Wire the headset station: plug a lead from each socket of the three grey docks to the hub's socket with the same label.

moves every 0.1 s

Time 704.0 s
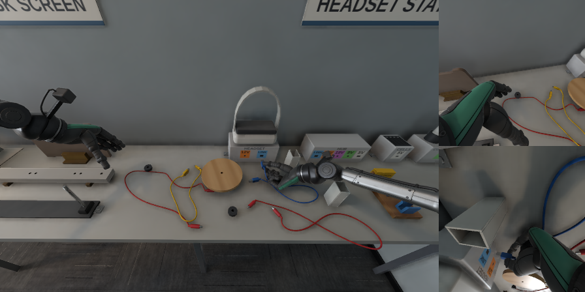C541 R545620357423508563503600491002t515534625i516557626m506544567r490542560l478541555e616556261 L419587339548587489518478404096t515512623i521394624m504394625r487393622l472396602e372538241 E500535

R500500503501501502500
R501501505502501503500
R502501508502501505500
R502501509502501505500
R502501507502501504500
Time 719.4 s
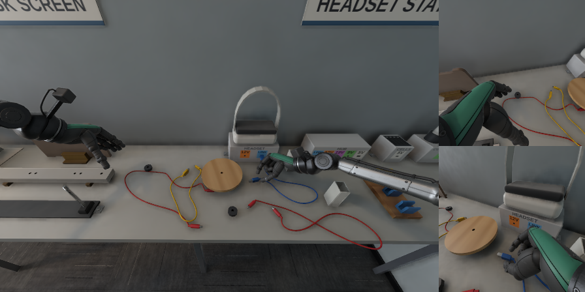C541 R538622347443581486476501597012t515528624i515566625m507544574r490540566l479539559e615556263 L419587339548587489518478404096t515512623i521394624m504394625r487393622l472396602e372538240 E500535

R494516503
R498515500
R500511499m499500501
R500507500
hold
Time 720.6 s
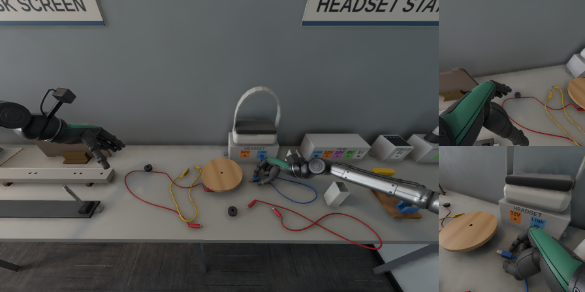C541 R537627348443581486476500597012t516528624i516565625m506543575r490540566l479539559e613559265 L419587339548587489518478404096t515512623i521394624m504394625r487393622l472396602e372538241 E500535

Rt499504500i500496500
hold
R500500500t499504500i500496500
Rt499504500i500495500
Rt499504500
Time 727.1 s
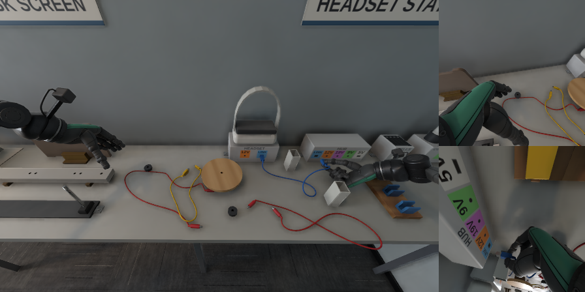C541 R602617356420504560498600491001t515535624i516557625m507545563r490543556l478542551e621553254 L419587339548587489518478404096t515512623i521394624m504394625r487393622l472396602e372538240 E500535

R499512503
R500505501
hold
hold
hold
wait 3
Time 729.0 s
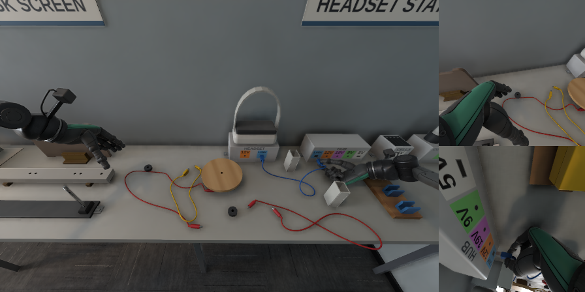C541 R602621360419503559498600492001t515535624i516557625m507545563r490543556l478542551e616559260 L419588339548587489518478404096t515512623i521394624m504394625r487393622l472396602e372538241 E500535

R500499500
hold
hold
hold
R500500502501499500500
R500500504
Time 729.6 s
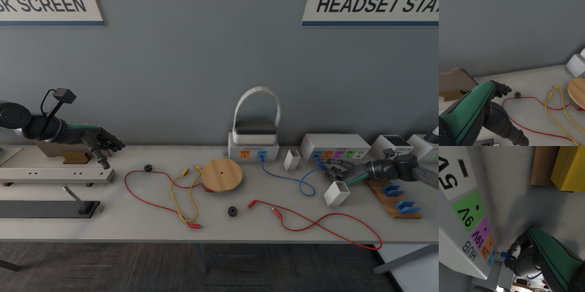C541 R602621361419503559498600492001t515535624i516557625m507545563r490543556l478542551e616559260 L419588339548587489518478404096t515512623i521394624m504394625r487393622l472396602e372538241 E500535

R499500505
R499499505e496506503
R499499505
R500499505t502510497i501489496
R499497507t502513496i502486495
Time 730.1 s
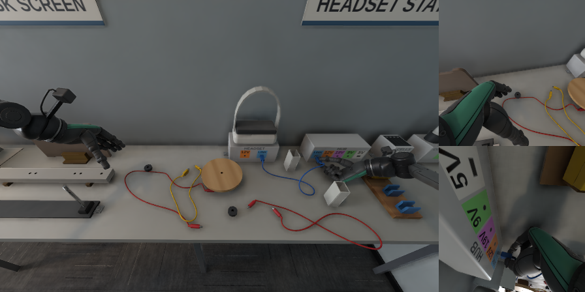C541 R602620363419503558498600492001t515535624i516557625m507545563r490543556l478542551e614561262 L419587339548587489518478404096t515512623i521394624m504394625r487393622l472396602e372538241 E500535

R499496507
R499496507t503515495i503484494
R498495508t503517494i503481492
R498495510t504520493i504477490
R498494512t505522491i505475488
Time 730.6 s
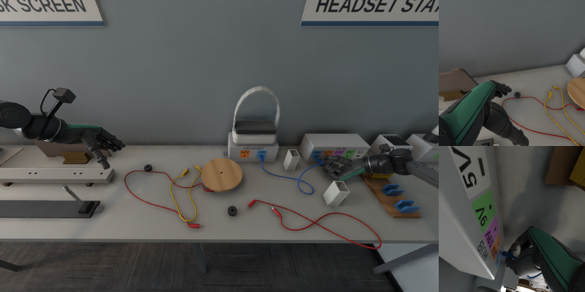C541 R602620366419504558498600491000t514537624i516558626m507545563r490543556l478542551e612561265 L419587339548587489518478404096t515512623i521394624m504394625r487393622l472396602e372538241 E500535

R498494513t506524490i506471486
R497494512t506526488i507468483
Rt506525489i507468484
Rt504526487i506469484
R497495508t505526488
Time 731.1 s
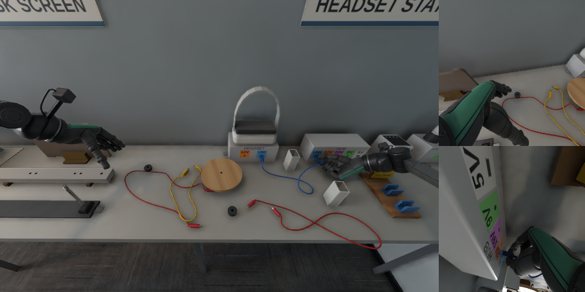C541 R602620367419504558498600491000t513539623i516559626m507545563r490543556l478542551e610562268 L419587339548587489518478404096t515512623i521394624m504394625r487393622l472396602e372538241 E500535

hold
hold
hold
R496495507
R497495505
R497496503
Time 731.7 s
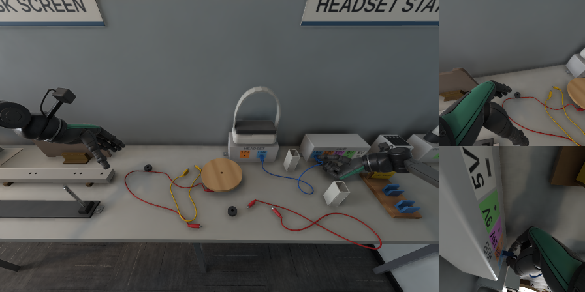C541 R602620366419504558498600491000t513539623i516559626m507545563r490543556l478542551e610562267 L419587339548587489518478404096t515512623i521394624m504394625r487393622l472396602e372538241 E500535

R497497500
R498498499
R498498499
hold
R498497500501500500500
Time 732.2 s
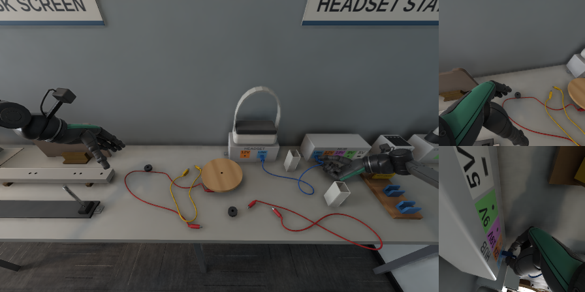C541 R602620365419503558498600492000t515539623i516559626m507545563r490543556l478542551e612561265 L419587339548587489518478404096t515512623i521394624m504394625r487393622l472396602e372538240 E500535

hold
Rt503526487
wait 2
R499498500t501514495i502483494
Rt500499500i500499500
Ri500501500
Rt500498500i500501500
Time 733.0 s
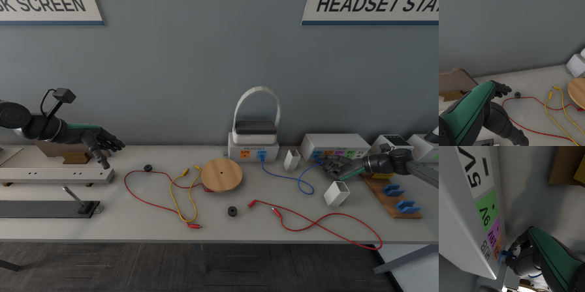C541 R602620366419503559498600493000t515538623i516561626m507545563r490543556l478542551e612561265 L419587339548587489518478404096t515512623i521394624m504394625r487393622l472396602e372538240 E500535

Rt500498500i500501499
Rt500497500i500501499
Rt500493501i500504499m500498503r500498504l501499503
Rt500493501i499504499m500497505l500499503
Rm500499507r500498507l501498506
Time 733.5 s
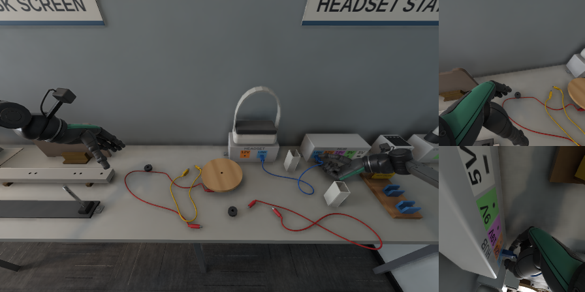C541 R602619366419503558498600493008t515531624i516566625m507543566r490542559l478541553e612561265 L419588339548587489518478404096t515512623i521394624m504394625r487393622l472396602e372538240 E500535

Rt500497500i499500500r500500504
Rt500498500m500500504r500500504l500500503
Rm500500502l500500502
Ri500499500m500500502r500500502
R501501500m499500502
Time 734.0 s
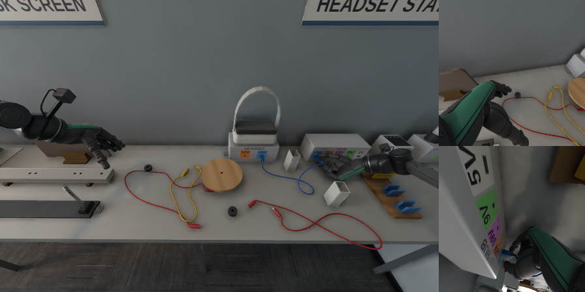C541 R602619366419503558498600493012t515528624i515566625m507543572r490541565l478539558e612561265 L419588339548587489518478404096t515512623i521394624m504394625r487393622l472396602e372538241 E500535

R502501499r500499501l501500501
R504501497m500501502r500499501
R509498493
R514496490m500501501
R515486488
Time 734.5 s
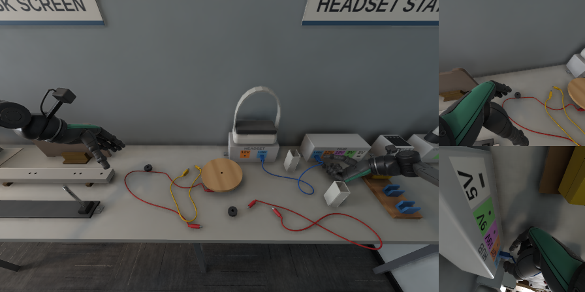C541 R605619363419503559498600493012t515528624i515566625m507543574r490540566l479539559e613561263 L419588339548587489518478404096t515512623i521394624m504394625r487393622l472396602e372538240 E500535

R513472489
R505463489501498498500
R492463486502495495500
R480469483504491491500
R472474481505489488500
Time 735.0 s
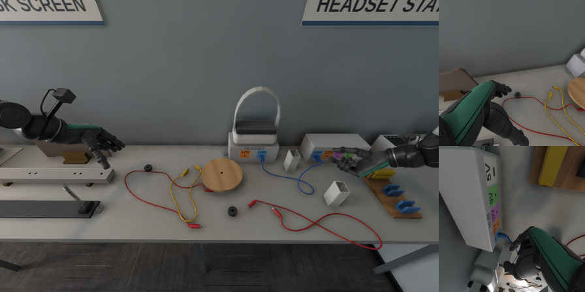C541 R603603356415508552508600496012t515528624i515566625m506543574r490540566l479539559e622552252 L419587339548587489518478404096t515512623i521394624m504394625r487393622l472396602e372538241 E500535

R469479481505488487500
R469481481505487487500
R470482482505487487500
R470482482505487486500
R469481482505487486500
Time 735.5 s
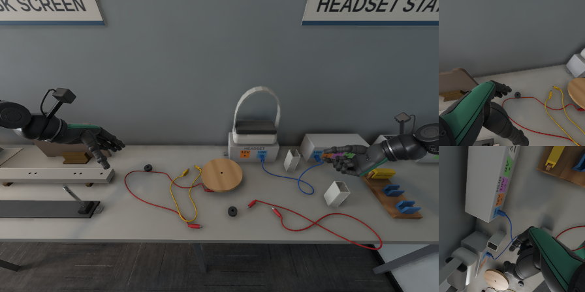C541 R588595346410526535531595509012t515528624i515566625m506543574r490540566l479539559e626544243 L419588339548587489518478404096t515512623i521394624m504394625r487393622l472396602e372538241 E500535

R467480480505487487500
R469482482504489488500
R475486485503491491500
R484490491502494495500
R494496495501497498500
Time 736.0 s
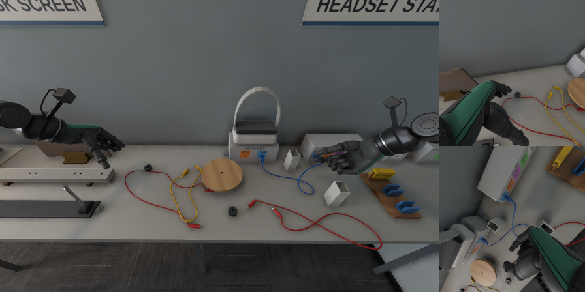C541 R576588338411539524544588520012t515528624i515566625m506543574r490540566l479539559e627540239 L419588339548587489518478404096t515512623i521394624m504394625r487393622l472396602e372538241 E500535

R499499499
hold
R500500500
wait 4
Rt500496501i499506501
Rt500484502i499518502
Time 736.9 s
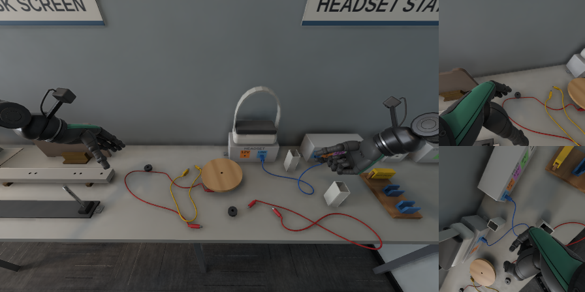C541 R576588338411539523544588520013t515527624i515567625m506543574r490540566l479539559e627540238 L419587339548587489518478404096t515512623i521394624m504394625r487393622l472396602e372538240 E500535

Rt500470501i499530500
Rt500466498i500529498
Rt500475497i501522497
Rt501487497
hold
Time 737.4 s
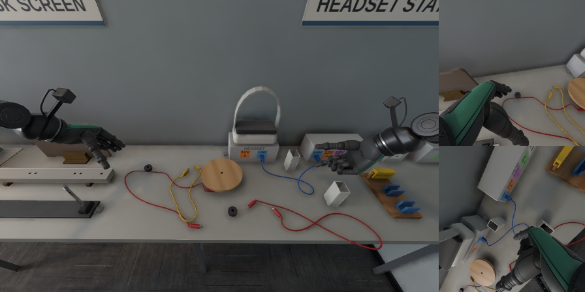C541 R576588338411539523544588520070t515489623i515605624m506543574r490540566l479539559e627540238 L419587339548587489518478404096t515512623i521394624m504394625r487393622l472396602e372538240 E500535

hold
hold
hold
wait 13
R498501500501498499500t500511501i500495501
R495502499502495498500t500516501i500489501
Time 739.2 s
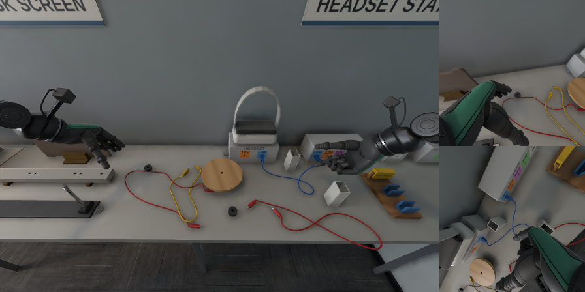C541 R575588338411539522544587522063t515494624i515600626m506543574r490540566l479539559e627540239 L419587339548587489518478404096t515512623i521394624m504394625r487393622l472396602e372538241 E500535

R491505499504490495500t500516498i500488501
R487507499505486493500t500513491i500492499
R484509499506484492500t500513483i500491490
R484509498507483493500i500489485
R484509498507483493500t501510491i501490484
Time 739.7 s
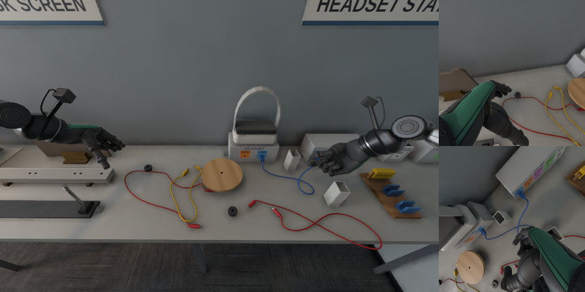C541 R569593337413548504546579541031t516516608i515580614m506543574r490540566l479539559e626542242 L419588339548587489518478404096t515512623i521394624m504394625r487393622l472396602e372538240 E500535

R485508498508482493500t501510497i501491490e498501509
R485507498508482493500t502511499i502490496
R486507498509483494500t500503500i501491499
R486508498509483495500i501495500
R486508498510483495500i500496500
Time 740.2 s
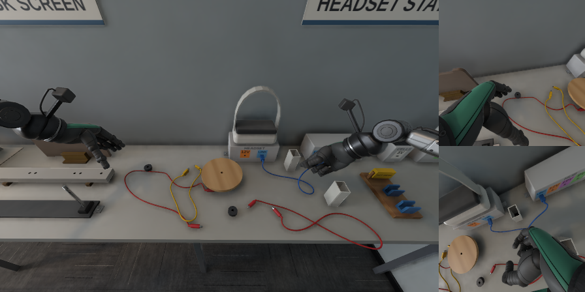C541 R562597335420558486537567565017t517524607i517568608m506543574r490540566l479539559e625544247 L419587339548587489518478404096t515512623i521394624m504394625r487393622l472396602e372538240 E500535

R486506498510483495500
R486506498510483496500t501503500i500498500
R487507498510482497500t500501500
R487508498510482498500t501504498i501495498m500500499r500500499l500500499
R487507498510483498500t500501500i500499500m500500501r500500501l500500501
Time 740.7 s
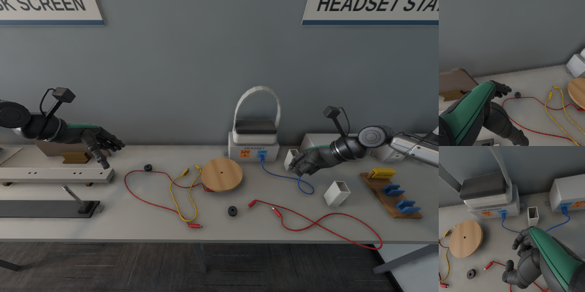C541 R555601334430566473518552584012t517526606i518564607m506543573r490540565l479539559e624546250 L419587339548587489518478404096t515512623i521394624m504394625r487393622l472396602e372538240 E500535

R487507498510483499500t500503499i500497499m500501500r499500500l500499500
R487507497511483499500t500501501i499502501m500500501r500500501l500500501
R487507497511483500500
R486507497511483501500i500502501
R487508498510483501500
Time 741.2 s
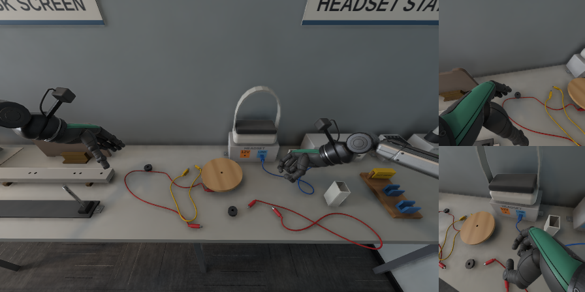C541 R549605332440572467491535593012t517528607i517566608m506543574r490540566l479539560e622549252 L419587339548587489518478404096t515512623i521394624m504394625r487393622l472396602e372538240 E500535

R487508497510483502500
R486508497510483502500
R486508497510483503500
R485508497510482504500
R485509497510482504500
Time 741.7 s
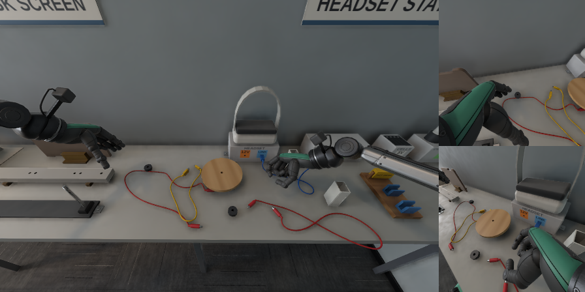C541 R542609331447576462461518590012t517528607i518566608m506543574r490540566l479539560e620554255 L419587339548587489518478404096t515512623i521394624m504394625r487393622l472396602e372538240 E500535

R485510496510483505500
R485510497509483505500
R485511496509483506500e490512510
R487515497507486505500
R490519498505490503500
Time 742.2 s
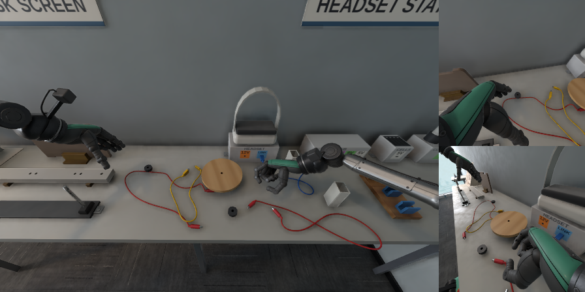C541 R535616329452577459437502578012t517528607i518566608m506543574r490540566l479539560e615561260 L419588339548587489518478404096t515512623i521394624m504394625r487393622l472396602e372538241 E500535

R495522498503494501500
R498519499
R500511500
hold
R500500500
hold
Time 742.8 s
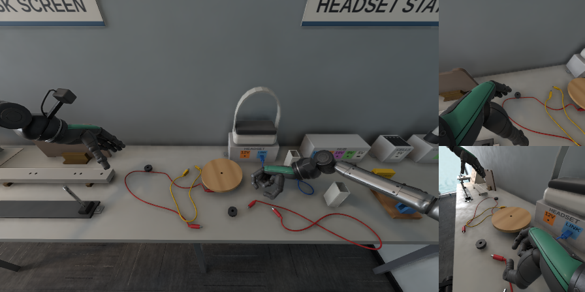C541 R534623329453578459434500575012t517528607i518566608m506543574r490540566l479539560e613565261 L419588339548587489518478404096t515512623i521394624m504394625r487393622l472396602e372538241 E500535

hold
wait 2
R498501497
R495503494
R490506488
R486509485
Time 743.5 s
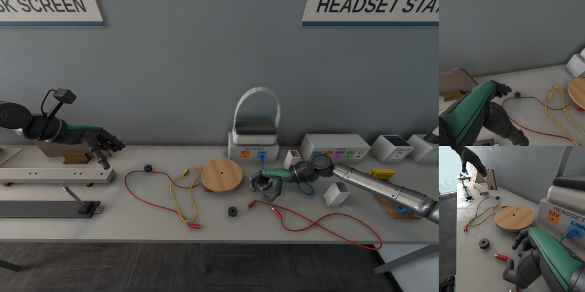C541 R532624326453578459434500575012t517528607i518566608m506543574r490540566l479539560e613565260 L419588339548587489518478404096t515512623i521394624m504394625r487393622l472396602e372538241 E500535

R487512487
R492514491
R496513496
R499513498
R500510500
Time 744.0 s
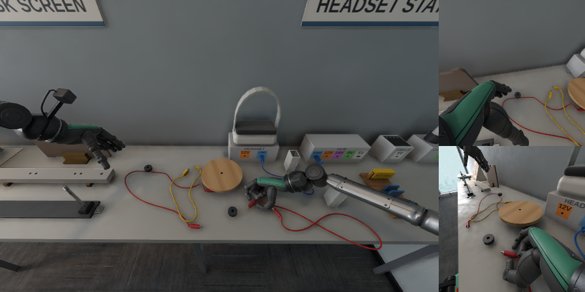C541 R529631323453578459434500575012t517528607i518566608m506543574r490540566l479539559e612568260 L419588339548587489518478404096t515512623i521394624m504394625r487393622l472396602e372538241 E500535

R500507500
hold
hold
Rr499500500
Rl499500501
hold
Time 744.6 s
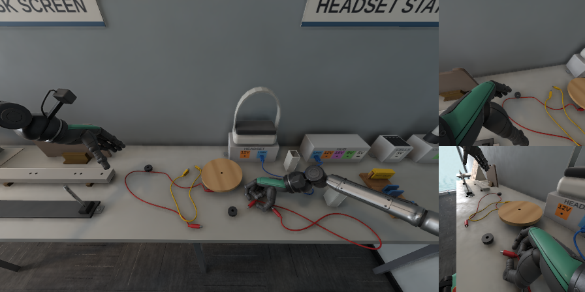C541 R529631324453579461434499575012t517528607i518566608m506543574r490540566l479539559e612568260 L419588339548587489518478404096t515512623i521394624m504394625r487393622l472396602e372538241 E500535

R501504499
R501502499
Rt500505500i500495500
hold
Ri500495500
R501502499498500501500i501495500
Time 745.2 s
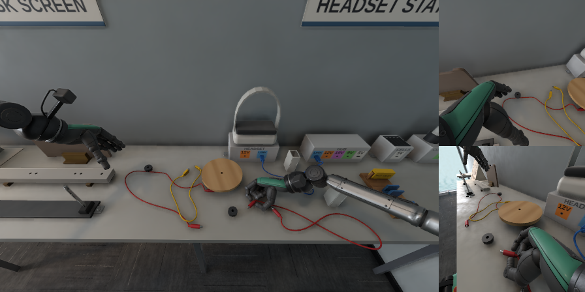C541 R529631323453579460434499575005t517532607i518562608m506543574r490540566l479539559e612568260 L419588339548587489518478404096t515512623i521394624m504394625r487393622l472396602e372538241 E500535

Rt500501500
Rt500502500
Rt500503500
Rt500499499i500499499
Rt500501498i500496498m500500499r500500499l500500499
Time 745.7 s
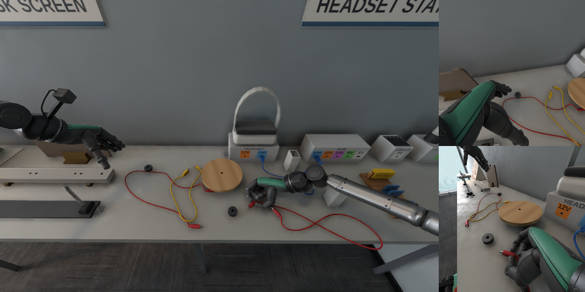C541 R529631323453579460434499575001t517535607i519558608m506543574r490540566l479539560e612568260 L419588339548587489518478404096t515512623i521394624m504394625r487393622l472396602e372538241 E500535

Rt501504497i501493497m500500497r500500497l500500497
Rt501508496i501491496l501500497
Rm500500497r500500497
R501501499t501509496i502492496m500500497r500500497l501501498
R501498499t501508496m500500497l500500498
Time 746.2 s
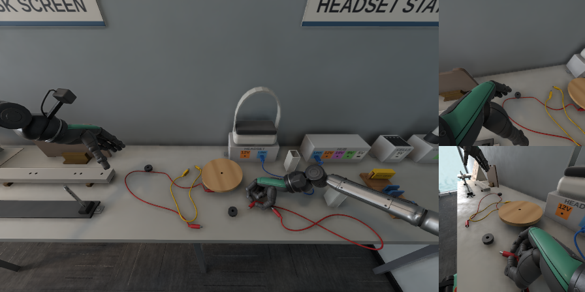C541 R529631323453578459434499575001t517534606i519556608m506543570r490540563l479539556e612568260 L419588339548587489518478404096t515512623i521394624m504394625r487393622l472396602e372538241 E500535

R501491499t500507497i501493497m500500497r500500497l500500498
R501482499t500505497i500495497m500500497r500500497l500500498
R500477500t500503499i500497498m500500497l500501498e506488500
R500479500t501502499m500501498r500501499
R500485500m500501500r500502500l500501500
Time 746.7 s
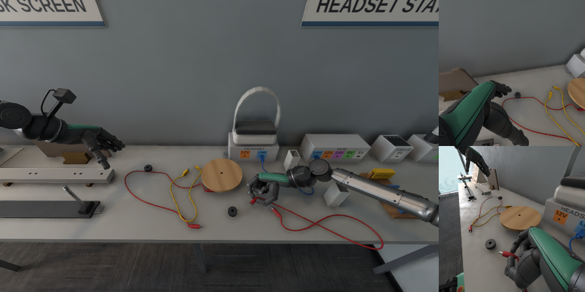C541 R529623323453578459434500575001t517534607i519556608m506544566r490540559l479540553e614564259 L419588339548587489518478404096t515512623i521394624m504394625r487393622l472396602e372538241 E500535

R500493500t500502499l500500501
Ri500498499m500500502r500501501
Rl500499501
Rm500500502r500500501
Rl501500501
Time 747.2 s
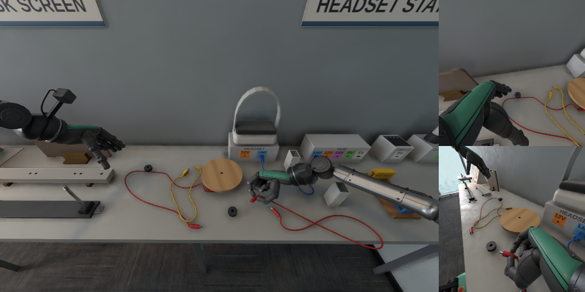C541 R529621323453578459434500575001t517534607i518556608m506544568r490541560l478540555e615563259 L419588339548587489518478404096t515512623i521394624m504394625r487393622l472396602e372538241 E500535

Rr500500501
hold
R500504500
R500509500501500499500
R499517500502500497500
R499521500503500496500
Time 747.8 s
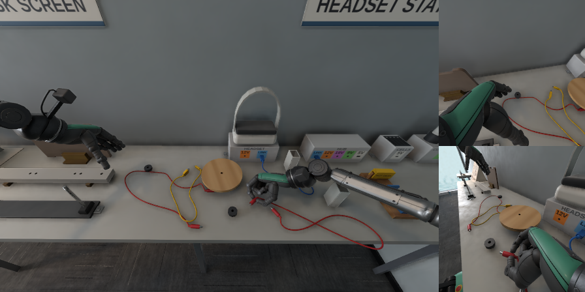C541 R529626323455580460434500575001t517534607i518556608m506544568r490541561l479540555e614565259 L419588339548587489518478404096t515512623i521394624m504394625r487393622l472396602e372538241 E500535

R499518499t500501500i500499500
R500512500t500499500i500501500
R500506500t500498500i500502500
Rt500497500i500502500
Rt500495500i499506499m500500501r500500501l500500501
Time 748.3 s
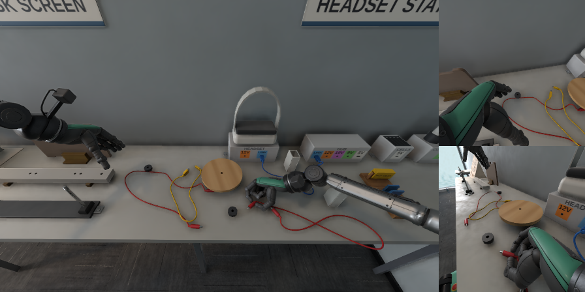C541 R529631323456581461434500575005t517532607i518558608m506544568r490541561l479540555e613567260 L419588339548587489518478404096t515512623i521394624m504394625r487393622l472396602e372538241 E500535

R500501500t500498500m500500502r500500502l500500502
R500502499m500500502r500499503
R499503499t500501500m500500502r500499503l500500502
R499503499m500500502r500500502l500500502
R499503499500500500500m500500502r500500502l500499502
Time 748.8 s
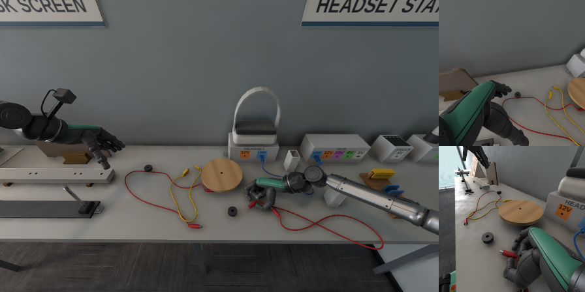C541 R529631323456581462435500576008t517530607i518563607m506544571r490540565l479540557e613567260 L419588339548587489518478404096t515512623i521394624m504394625r487393622l472396602e372538241 E500535

Rm500500502l500499503
hold
Rl500500502
Rm500500501r499500501
hold
Rt500505500i500495500m500500501
Rl500501500
hold
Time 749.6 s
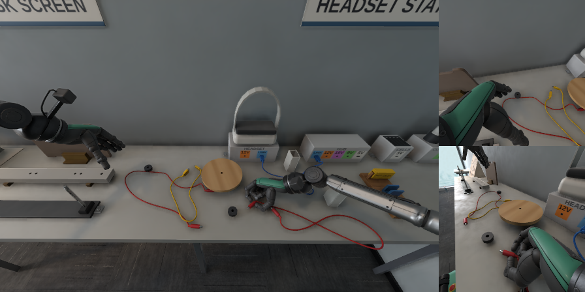C541 R529631323456582463435499576003t517534607i518560608m507544574r490540566l479539560e613567260 L419588339548587489518478404096t515512623i521394624m504394625r487393622l472396602e372538241 E500535

Rt500502500i500497500
Rt500498500i500499500
Rt501500498i501497498m500500499r500500499l500500499
Rt501504497i501494497m500500497r500500497l500500498
Rt501507496i502493496l500500497
